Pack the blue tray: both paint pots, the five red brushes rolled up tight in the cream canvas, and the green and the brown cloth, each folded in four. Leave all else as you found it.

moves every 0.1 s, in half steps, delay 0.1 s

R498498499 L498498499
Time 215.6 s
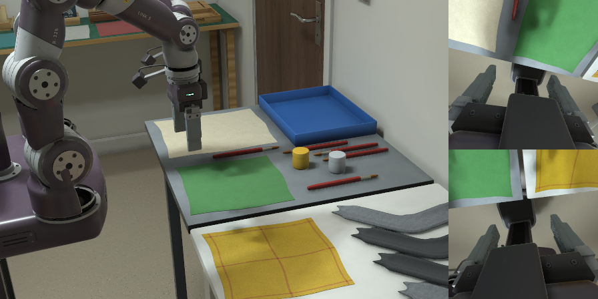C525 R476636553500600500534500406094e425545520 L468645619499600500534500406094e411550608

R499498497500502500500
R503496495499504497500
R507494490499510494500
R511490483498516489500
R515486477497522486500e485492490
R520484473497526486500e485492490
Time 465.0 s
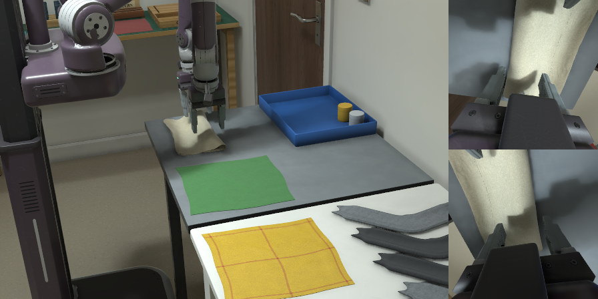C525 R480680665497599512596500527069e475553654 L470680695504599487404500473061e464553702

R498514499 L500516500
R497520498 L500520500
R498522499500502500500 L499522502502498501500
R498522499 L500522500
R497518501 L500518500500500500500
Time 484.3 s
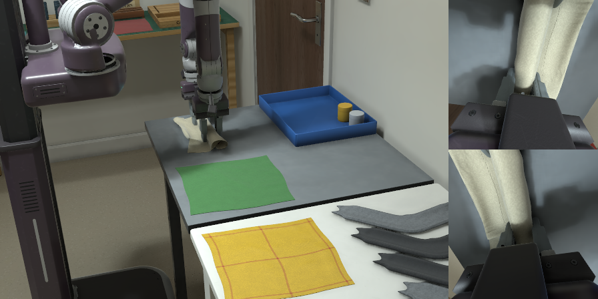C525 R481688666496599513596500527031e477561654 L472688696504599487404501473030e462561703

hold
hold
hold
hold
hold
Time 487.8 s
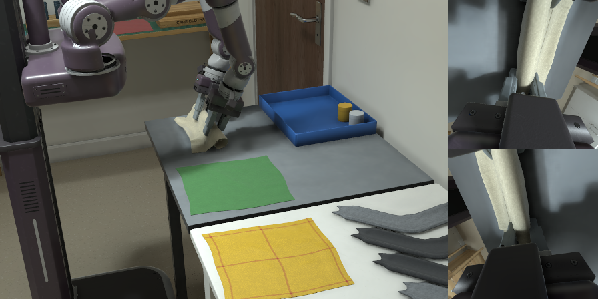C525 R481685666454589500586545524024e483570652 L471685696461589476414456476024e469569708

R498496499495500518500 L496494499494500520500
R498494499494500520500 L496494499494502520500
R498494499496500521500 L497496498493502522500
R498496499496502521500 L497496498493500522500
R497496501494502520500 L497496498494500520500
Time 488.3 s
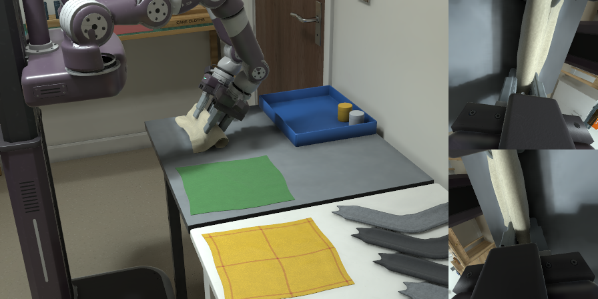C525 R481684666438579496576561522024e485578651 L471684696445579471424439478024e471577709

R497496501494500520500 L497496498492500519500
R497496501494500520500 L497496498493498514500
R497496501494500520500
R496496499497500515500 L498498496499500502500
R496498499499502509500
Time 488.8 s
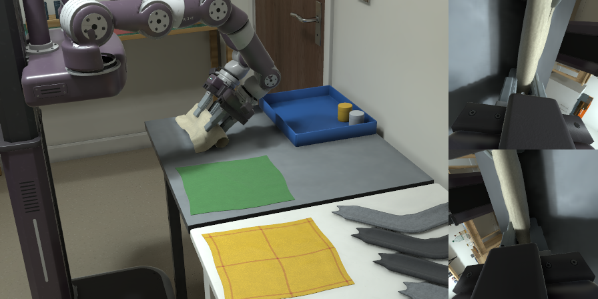C525 R481683666426567492565574519024e486590651 L471684696438571468431431480024e471584710

hold
hold
hold
hold
hold
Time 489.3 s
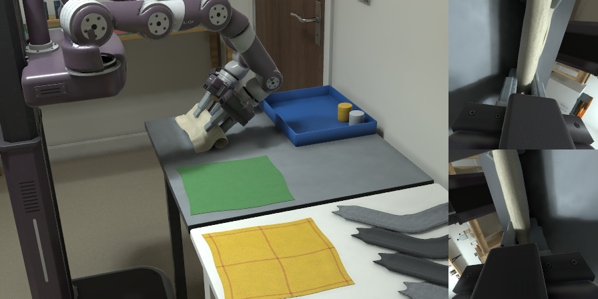C525 R481683666425566492564575518024e486591650 L471684695438571468431431480024e471584710

hold
hold
hold
hold
hold
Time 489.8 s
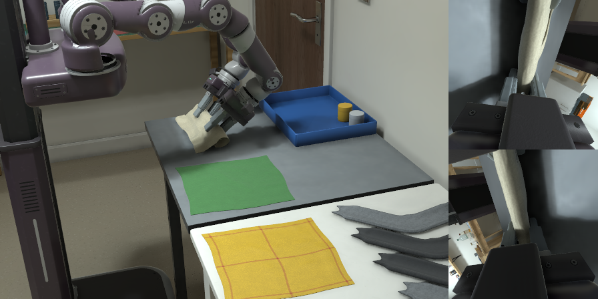C525 R481683666425566492564575518024e486591650 L471684695438572468431431480024e471584710

hold
hold
hold
hold
hold
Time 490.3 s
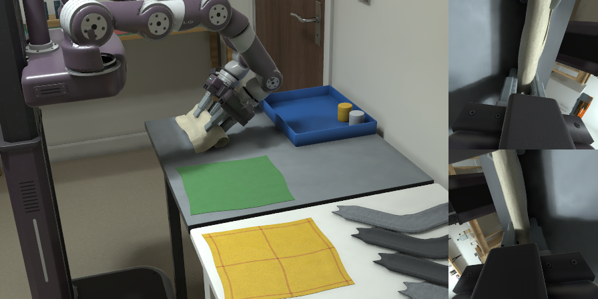C525 R481683666425566492564575518024e486591650 L471684695438572468431431480024e471584710

hold
R498494499 L497492501499500502500
R498488499502502501500 L497486501497498505500
R497480498503504502500 L496478499493496507500
R494472498504506505500 L494470498490496512500
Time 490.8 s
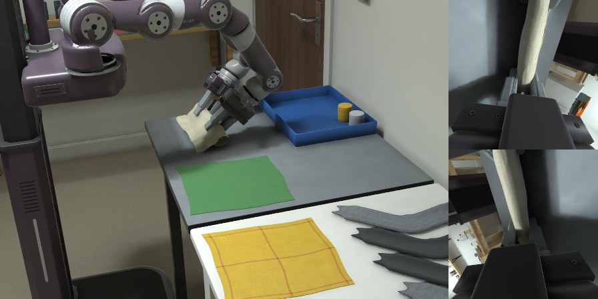C525 R481681666425565494564575518020e486589650 L471682695436569466433428481020e471583711

R494462498503506509500 L494460498490496515500
R494466498501504510500 L494464498493498514500
R497480498
hold
hold
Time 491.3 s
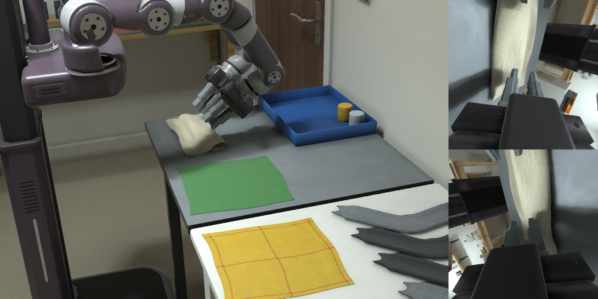C525 R480675665421561497560578517020e487585649 L470675695431561461440422484020e471584712

hold
hold
hold
hold
R494498498499500497500 L494498498501500498500
R487498494502500494497 L488498497503500495497
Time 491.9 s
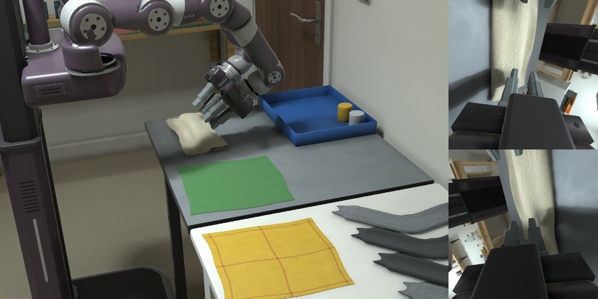C525 R480676665421561497560578517020e487585649 L470676695431561461440422484020e471583712

R480498490502498489500 L477500495504502491500
R473500487503498485495 L471500493504502486500
R468502484502498482500 L465502491506502483500
R466504483503498481500 L463504490510502480496
R469506485504498479500 L468508491510502478500
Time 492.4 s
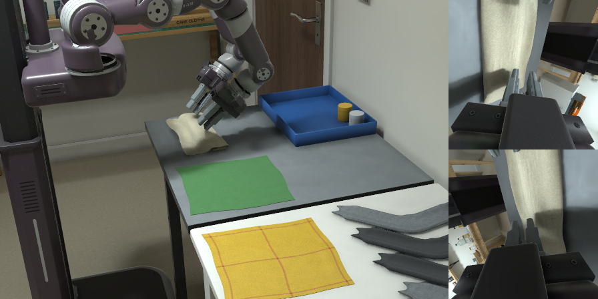C525 R474676662429570497569570519014e486573650 L463676693438570465431430481012e470572710

R474510488505498477500 L474510493508500477500
R479516489506500476500 L477514495505500477500
R482518491506500476497 L481518497505500477500
R482518491506500476500 L482518495506500476500
R484518492505500477497 L482518495508500477503
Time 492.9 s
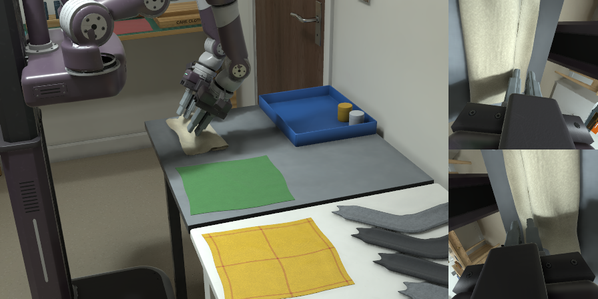C525 R468680660445584501581553523011e483564651 L457680692454583470419447477013e468564707

R486516493507500478500 L483516496507500478500
R487514491505500482500 L485514497505500482497
R490508493503500485500 L489510498504500486500
R492506495501500491500 L493506500503500492500
L496500499501500496500
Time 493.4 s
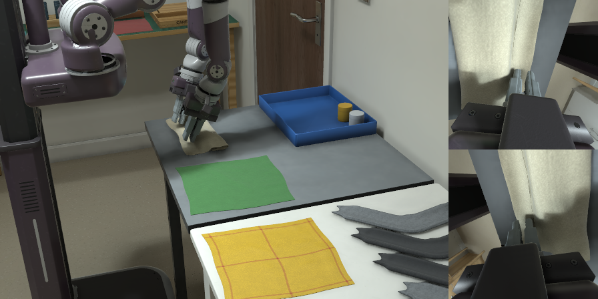C525 R465684658459591505589538525010e482562652 L454684691468591475411462475011e468562705

hold
hold
hold
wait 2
L498502499
R498502499
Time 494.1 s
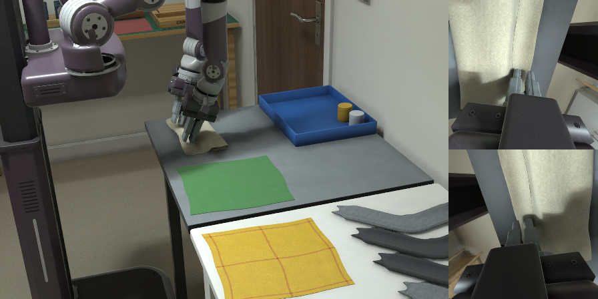C525 R465684658460591505589538525010e482562652 L454685691469592475411463475011e468562705

R498504499501498498500 L498504499
R498506499 L498506499
R497506501 L497506501
L497504501
hold
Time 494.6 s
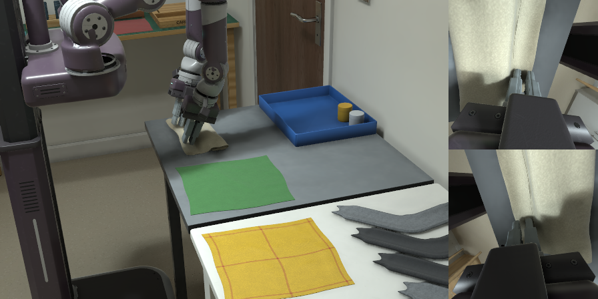C525 R464686658460592505589537526010e482563652 L454686691469592475411463475011e468564705

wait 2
R498500499
hold
L498500499
hold
R497500501
hold
R494502498 L494500498
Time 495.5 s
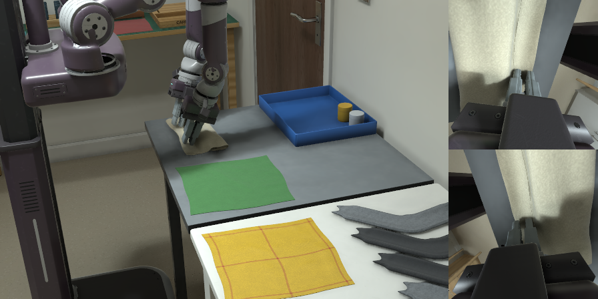C525 R464686658460592505589537526010e482564652 L454686691469592475411463475011e468564705

R489502495 L489500498
R484500495 L486500496
R483500496 L484498495
R485498497 L484496495
R484496495 L485496497
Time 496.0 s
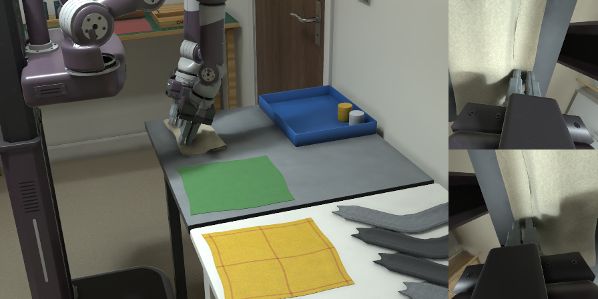C525 R462687657460592505589537526010e481564653 L451686690469592475411463475011e468564704

R484496495 L485498497
R484496495 L484500495
R486498496 L484500495
R484500495 L483500496
R483500496 L483500496
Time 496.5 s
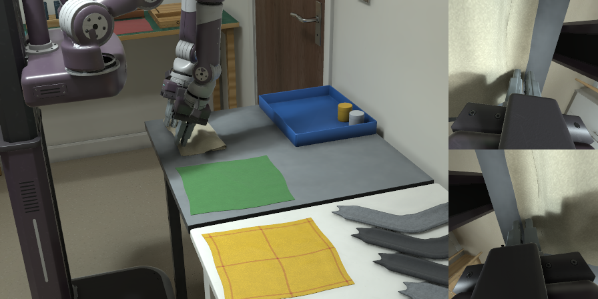C525 R458686656460592505589537526010e481563653 L447686689469592475411463475011e468564703

R483500496 L484500495
R483500496 L483500494
R484498495 L482498495
R489496495 L488498497
L494498498
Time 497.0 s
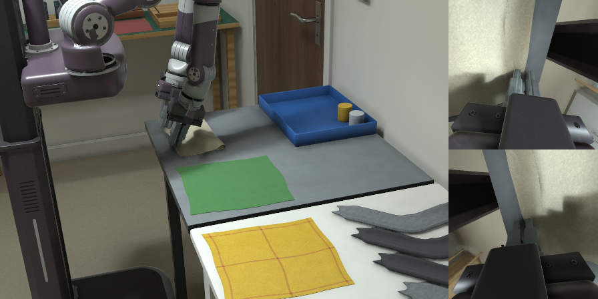C525 R455686655460592505589537526010e480563654 L444686688469592475411463475011e468564702

hold
hold
hold
R497494501499500497503 L500494500
R502488501499500494510 L502488501502500497509
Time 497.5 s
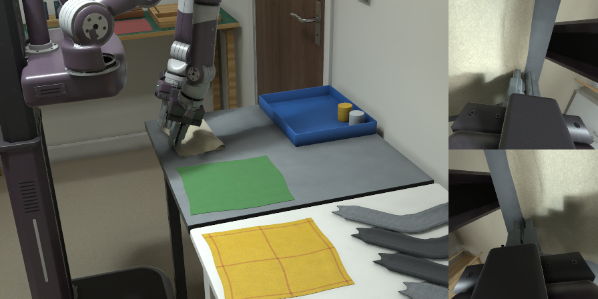C525 R455686655461592505589537526013e480563654 L444686688469592475411463475011e467563702

R508478503500500493500 L506478502504500493500
R514472504500500488514 L512472503507500490513
R525474509503500485500 L526474507507500486500
R538480515504500483514 L537480510506500483515
R546486521505500482500 L545486512505500482500
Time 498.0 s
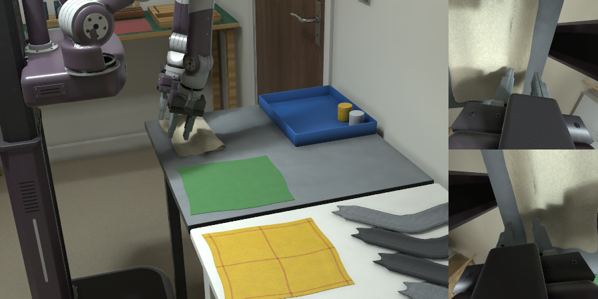C525 R460680657471596506593526526048e477555654 L450680690479596480407473473048e464555701

R549490520506500480514 L549490513505500482514
R549492520506500480500 L549492513505500482500
R550492518506500480506 L549494513506500480506
R546498518506500480500 L546498513506500480500
R541502515505500482500 L540502512506500480500
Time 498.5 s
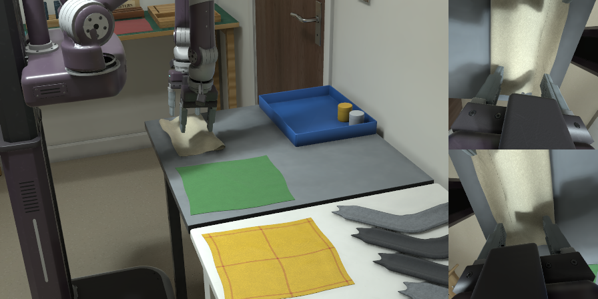C525 R474679662488599511596508527068e474552652 L463679694495599484404491473068e460552702

R527504510503500485500 L527504510505500484500
R516502505502500489500 L516502505504500491500
R508500503502500494500 L506500502502500494500
R503498499501500498503
hold
